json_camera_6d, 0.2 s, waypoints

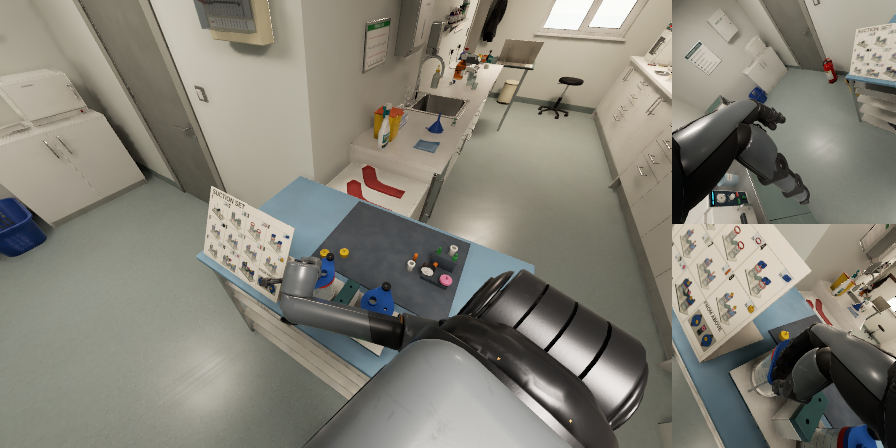R -88 181 749, -1 71 71, 9 -70 71, 19, tips 15 28 123, 25 63 125, 6 63 124, -13 41 58. L -577 247 69, 0 71 71, 62 56 -56, 96, tips 17 13 122, 29 -106 123, 6 -107 125, -18 -107 121. Base. Head -38 45. Camera 825, 0 -71 -71
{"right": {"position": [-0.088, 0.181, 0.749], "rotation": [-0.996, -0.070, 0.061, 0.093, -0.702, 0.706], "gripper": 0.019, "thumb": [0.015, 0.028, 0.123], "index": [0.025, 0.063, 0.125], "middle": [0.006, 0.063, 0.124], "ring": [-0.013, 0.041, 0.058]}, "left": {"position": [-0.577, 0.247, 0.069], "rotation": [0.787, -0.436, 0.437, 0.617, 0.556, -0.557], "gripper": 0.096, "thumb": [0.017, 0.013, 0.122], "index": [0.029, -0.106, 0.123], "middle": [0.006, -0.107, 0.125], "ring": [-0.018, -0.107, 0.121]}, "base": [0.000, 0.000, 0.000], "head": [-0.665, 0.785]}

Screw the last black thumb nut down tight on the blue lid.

{"right": {"position": [-0.089, 0.180, 0.749], "rotation": [-0.849, -0.371, 0.375, 0.528, -0.601, 0.600], "gripper": 0.005, "thumb": [0.019, 0.045, 0.118], "index": [0.024, 0.054, 0.122], "middle": [0.006, 0.057, 0.122], "ring": [-0.013, 0.042, 0.056]}, "left": {"position": [-0.577, 0.247, 0.070], "rotation": [0.787, -0.436, 0.436, 0.617, 0.556, -0.557], "gripper": 0.096, "thumb": [0.017, 0.013, 0.122], "index": [0.029, -0.106, 0.123], "middle": [0.006, -0.107, 0.125], "ring": [-0.018, -0.107, 0.121]}, "base": [0.000, 0.000, 0.000], "head": [-0.649, 0.786]}
